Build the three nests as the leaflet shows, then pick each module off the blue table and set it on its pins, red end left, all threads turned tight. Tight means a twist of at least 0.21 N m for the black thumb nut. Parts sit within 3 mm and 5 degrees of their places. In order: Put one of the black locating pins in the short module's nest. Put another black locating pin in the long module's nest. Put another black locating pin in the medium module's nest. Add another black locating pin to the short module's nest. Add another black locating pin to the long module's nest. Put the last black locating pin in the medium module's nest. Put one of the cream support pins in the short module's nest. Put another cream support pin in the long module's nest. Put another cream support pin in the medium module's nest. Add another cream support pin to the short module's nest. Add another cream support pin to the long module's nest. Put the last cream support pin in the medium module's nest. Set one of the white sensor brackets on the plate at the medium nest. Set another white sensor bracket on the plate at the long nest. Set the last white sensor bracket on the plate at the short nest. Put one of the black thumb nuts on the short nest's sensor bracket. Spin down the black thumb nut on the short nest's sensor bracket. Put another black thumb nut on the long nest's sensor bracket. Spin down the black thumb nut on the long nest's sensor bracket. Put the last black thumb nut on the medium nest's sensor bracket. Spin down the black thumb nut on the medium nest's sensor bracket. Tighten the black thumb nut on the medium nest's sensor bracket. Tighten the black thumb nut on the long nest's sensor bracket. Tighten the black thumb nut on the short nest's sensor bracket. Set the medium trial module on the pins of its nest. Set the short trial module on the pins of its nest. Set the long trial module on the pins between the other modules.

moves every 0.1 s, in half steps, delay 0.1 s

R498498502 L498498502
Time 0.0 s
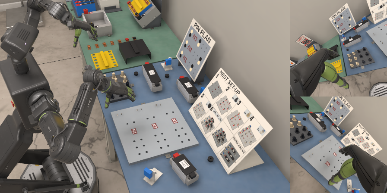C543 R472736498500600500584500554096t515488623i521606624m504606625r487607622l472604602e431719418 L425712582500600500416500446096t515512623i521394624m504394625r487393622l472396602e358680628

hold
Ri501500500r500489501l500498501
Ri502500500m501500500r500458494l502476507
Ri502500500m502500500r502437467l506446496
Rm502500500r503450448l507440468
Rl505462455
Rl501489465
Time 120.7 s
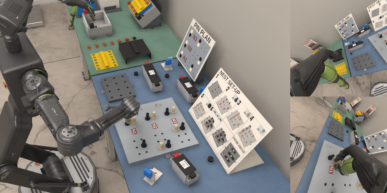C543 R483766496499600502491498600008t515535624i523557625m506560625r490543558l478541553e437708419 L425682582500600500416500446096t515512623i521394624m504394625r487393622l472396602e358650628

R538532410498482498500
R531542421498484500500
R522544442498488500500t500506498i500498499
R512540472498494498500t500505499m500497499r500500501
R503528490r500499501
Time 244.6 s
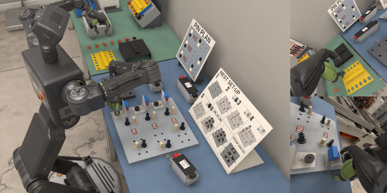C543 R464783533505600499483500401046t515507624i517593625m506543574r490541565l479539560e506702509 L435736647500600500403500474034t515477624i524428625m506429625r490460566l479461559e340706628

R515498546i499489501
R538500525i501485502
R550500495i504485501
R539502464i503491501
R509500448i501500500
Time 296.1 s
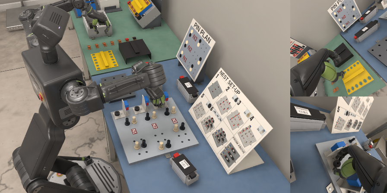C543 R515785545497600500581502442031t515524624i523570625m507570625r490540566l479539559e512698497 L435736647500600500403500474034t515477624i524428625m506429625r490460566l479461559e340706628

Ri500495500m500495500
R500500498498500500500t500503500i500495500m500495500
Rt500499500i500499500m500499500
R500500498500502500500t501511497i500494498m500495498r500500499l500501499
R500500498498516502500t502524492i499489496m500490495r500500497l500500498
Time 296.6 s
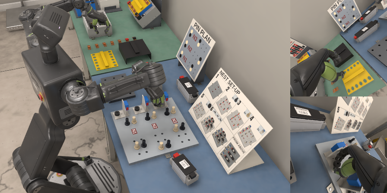C543 R515785546497600499581501441023t515527624i523564626m506565626r490540566l479539559e512698497 L435736647500600500403500474034t515477624i524428625m506429625r490460566l479461559e340706628

R500498498497530505500t503527490i498487495m499488494l501500497
R500498498495536505500t503521494i498491497m499491496r500500497l501501497
R499498496495536507500i498490497m499489496r500500497l501501497
R499498496495538507500t506524491i498489496m500488495r500500497
R497498494497538506500t507527490i498487496m500485494r500500497l500500498
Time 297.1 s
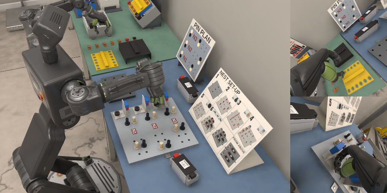C543 R515785546493600496563502423019t512529624i524562625m506565625r490540562l479540555e511701500 L435736648500600500403500474034t515477624i524428625m506429625r490460566l479461559e340706628

R497498494497538505500t508529488i498487495m499484493r500500497l500500498
R495498495497538505500m499483493l500500498
R495498495499538506500t509529488r500501498l500501498
R493498493499536506500t511529488
R493498493499538504500
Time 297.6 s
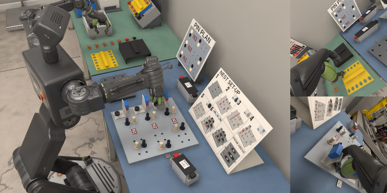C543 R516786546487599496532501405017t510531623i524559624m507566625r490540558l479540552e510705503 L435736647500600500403500474034t515477624i524428625m506429625r490460566l479461559e340706628

R491498495501538504500t512529488i497490497m498482492r499501499l500501499
R491498495500538502500
R489498495500540500500t514529488r500501499
R489498495500540500500
R489498495500538502500t516530488m497480491r500502499
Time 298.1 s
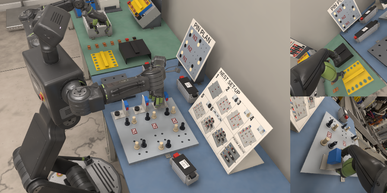C543 R516785545486599500499500400016t509531623i524558624m509566625r490542557l478542551e510708503 L435736647500600500403500474034t515477624i524428625m506429625r490460566l479461559e339706628

R490498497501526504500
R490500497t519530487
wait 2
R490498497t511516496i498496499m498489496
Rt499500500i500499500m500499500
R490498497501506508500t500498500i500502500m500502500
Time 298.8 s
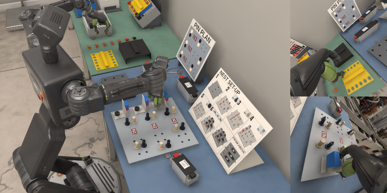C543 R516785545489599502483500401018t508530623i524558625m509567626r490543556l478542551e510709502 L435736647500600500403500474034t515477624i524428625m506429625r490460566l479461559e339706628

R490498497501504508500t500496500i500504500m500504500
R492500499501496506500t503494500i499509500m499506499r500499502l500499501
R494502499501484506500t506494501i499509500m498503500r500498505l501497503
R500500498501468504500t507495501i499508500m498499500r500499504l501498505
R502500498500452502500t505499501i499504501r500498506e497482510
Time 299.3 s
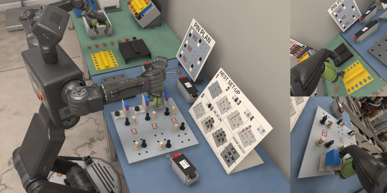C543 R515785545485599502491500400032t512523624i525569625m508573626r490542559l479539553e510709502 L434736647501600500403500474034t515477624i524428625m506429625r490460566l479461559e339706628

R502498500500438498500t502501500i499500500r500499505l500500502
R500498498501430496500r500499504l500500502
R497498496503428494500t500501500
R499496496505426489500r500500502l500500502
R498498498509426489500
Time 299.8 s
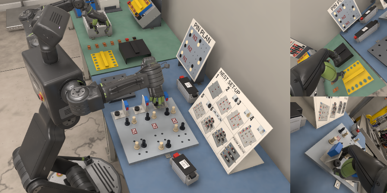C543 R515786545490599496551501414032t515523624i524570625m507570626r490540565l479539557e510703502 L435736647500600500403500474034t515477624i524428625m506429625r490460566l479461559e340706628

R498498498511432488500l500500502
R497498496507458493500
hold
Ri500500501
hold
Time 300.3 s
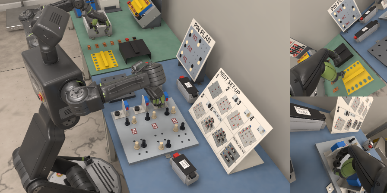C543 R515785545498600499581502441032t515524624i523570625m507570626r490540566l478539559e512697497 L435736647500600500403500474034t515477624i524428625m506429625r490460566l479461559e340706628

Rt500505500i501496500m499494500
R500496498i501494500
R502496498t500505500i500494500m500494500
R502498498500498500500t500504500i500495500m500499499
Rt500499500i500494500m500500499
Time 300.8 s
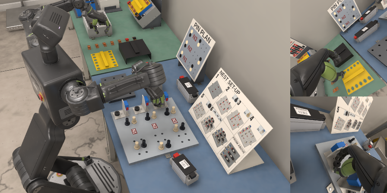C543 R515785545498600499581502441023t515527625i524564626m506566626r490540566l478539559e512697497 L435736647500600500403500474034t515477624i524428625m506429625r490460566l479461559e340706628

Rt500502499i500498499m500497499
R500500498498502502500t501514496i499494497m500491497r500500498l501500499
R500500498496516503500t503524492i498490496m500487495r500500497l501500497
R500498498497530505500t503524492
R500498498495536507500t504522493r500500497l501500497
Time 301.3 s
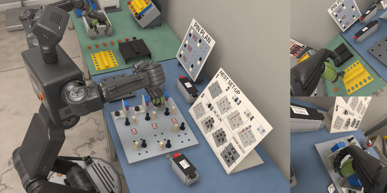C543 R515785546496600498576501435019t514529624i524562625m507565625r490540564l479539557e511698498 L435736647500600500403500474034t515477624i524428625m506429625r490460566l479461559e340706628

R499498496495538507500t505525491i498489496m499485494r500500497
R497498496497538505500t507528490i498488496m498484494r500500497l501501498
R497498496497538505500t509531487i497487495m498482492r500500497l500500498
R497498494497538506500t512531487l500500498
R495496495497538506500r500501497l500500498
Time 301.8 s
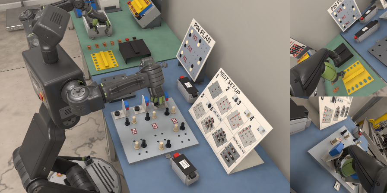C543 R516786546490599496549501413017t508531623i525560624m506565626r490540560l479540554e510702502 L435736647500600500403500474034t515477624i524428625m506429625r490460566l479461559e340706628

R495496493499538506500t515530488l500501498
R493496493499538506500t517531487
R495496495501538504500t518531487i497486495r499501498l500501499
R495496497500538502500
R495496497500540502500
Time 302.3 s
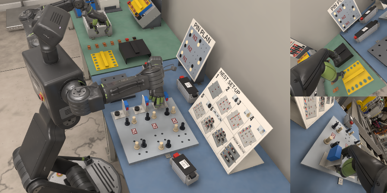C543 R516786545485599498517501401017t507530623i525560624m506565625r490541557l479541551e510706503 L435736647500600500403500474034t515477624i524428625m506429625r490460566l479461559e339706628

R494498497500540502500t519532486i496487495r500502499l500501500
R491498495500540500500
R493498495500538500500
R494498497500524502500
hold
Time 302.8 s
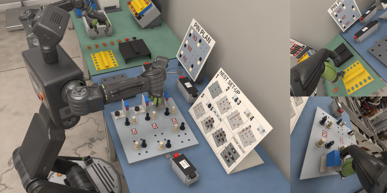C543 R516785545487599502484500401016t511531623i526560625m506565625r490543556l478542551e510709502 L435736647500600500403500474034t515477624i524428625m506429625r490460566l479461559e339706628

Rt516530487i495485494
R495498497501506506500
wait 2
Rt512523492i496488496m500486494
Rt505508498i498496499m500495498
Rt500499500i500501500m500501500
R495498497t500497500i500503500m499503500
Rt501495500i500505500m500505500
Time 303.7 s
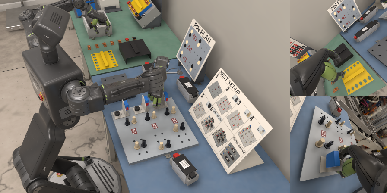C543 R516785545487599503483500402018t510530624i526560625m506566626r490543556l478542551e510709502 L435736647500600500403500474034t515477624i524428625m506429625r490460566l479461559e340706628

Rt503493500i499508500m500506500r500498503l501498502
Rt504494501i499507500m501502500r500499503l501497503
R500496498t505492501i497508500m500503500r500498506l500499504
R502482498t505480500i498516500m500514500r500499503l500499503
R502464498500500500500t504470498i499522500m500522500
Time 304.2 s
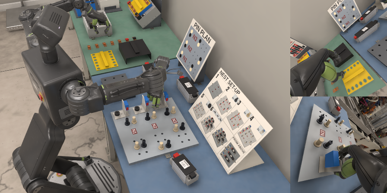C543 R515785545485599503481500402035t514522624i525571625m506571626r490542560l479539554e510710502 L435736647500600500403500474034t515477624i524428625m506429625r490460566l479461559e340706628

R501442496500498500500t502475498r500500502l500500502e500456500
R504424499500494500500t498491499i500509500l501500502e495438505
R515424508500478498500t497504501r500500502e488446516
R527436517500462498500r500500502l501500502
R538454523500448498500r500500502l500500502
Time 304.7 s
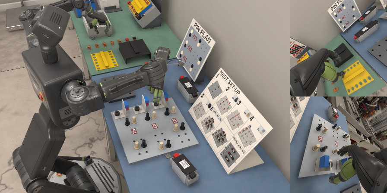C543 R517770546486599502489500401082t516496624i524593625m506593626r490541563l479539557e510698502 L435736647500600500403500474034t515477624i524428625m506429625r490460566l479461559e340706628

R542470526499440496500t500502500
R544480528501438494500r500499501
R544488528503438495500r500499501
R544494526503436495500
R546498526503436494500
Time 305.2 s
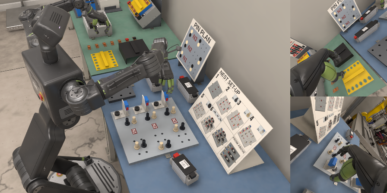C543 R529762554489599496542501409078t515500624i524594626m506593626r490540566l479539559e506692507 L435736647500600500403500474034t515477624i524428625m506429625r490460566l479461559e340706628

R546502526503438495500
R546504528503438495500
R544508528503436495500
R544510526504436497500
R546512526506436497500e518514471
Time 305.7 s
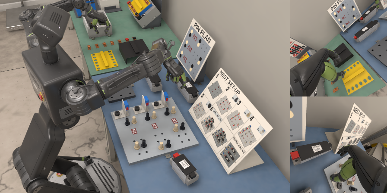C543 R541763563495600495586501449078t515500624i524594626m506593626r490540566l479539559e507691505 L435736647500600500403500474034t515477624i524428625m506429625r490460566l479461559e340706628

R546514526506436497500e520522471
R546516526506436499500
R544518526506438501500
R542518526506440499500
R538520523506448499500
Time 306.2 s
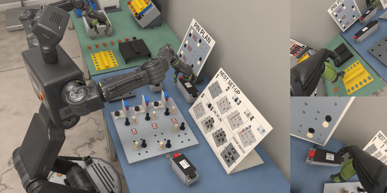C543 R554767571498600497600502507078t515500624i524593626m506593626r490540566l479539559e511695498 L435736647500600500403500474034t515477624i524428625m506429625r490460566l479461559e340706628

R528518516504460499500
R519516507504474501500
R508508503504488501500
R502502498502496500500
hold
